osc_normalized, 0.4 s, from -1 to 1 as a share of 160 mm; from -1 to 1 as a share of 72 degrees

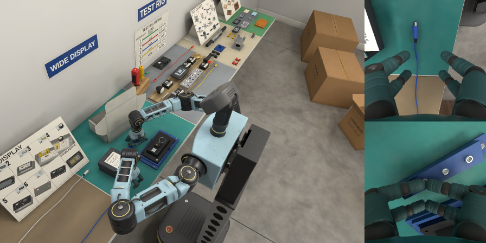R 490 -7 12, 1 0 -100, -50 -86 0, 0, tips 19 -8 108, 19 8 108, -19 6 108, -19 -6 108. L 344 240 83, 0 0 -100, -100 -2 0, 47, tips 19 32 131, 19 -32 131, -19 -32 131, -19 32 131. Base. Camera -96 766 1299, 26 -62 -74, -86 -49 11

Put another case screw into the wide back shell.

[0.001, 0.000, 0.067, 0.000, 0.000, 0.000, 1.00, 0.000, 0.000, 0.000, 0.000, 0.000, 0.000, 0.000, -0.002, 0.007, 0.000, 0.000, 0.000, 0.000, 0.000, 0.000, 0.000, 0.000, 0.000, 0.15, 0.000, 0.000, 0.000, 0.000, 0.000, 0.000, 0.000, 0.000, 0.000, 0.000, 0.000, 0.000, 0.000, 0.000, 0.000]
